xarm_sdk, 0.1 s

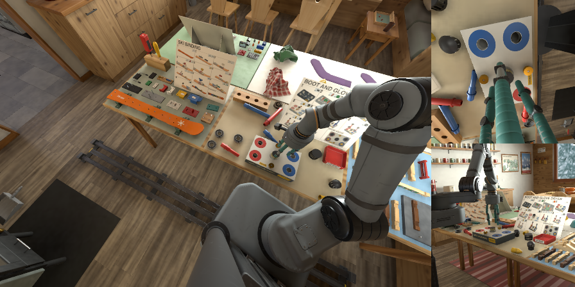R 431 101 117, 1 0 -100, -75 -66 -1, 58. Base. Camera -11 205 826, 35 25 -90, 58 -81 0
arm.set_servo_cartesian([431.2, 101.5, 117.3, -179.6, -0.2, -48.6])
arm.set_gripper_position(386)
base.move(0.0, 0.0, 0.0)

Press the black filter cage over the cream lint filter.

arm.set_servo_cartesian([455.7, 73.6, 118.4, -180.1, -0.1, -40.0])
arm.set_gripper_position(478)
base.move(0.0, -0.1, 0.0)
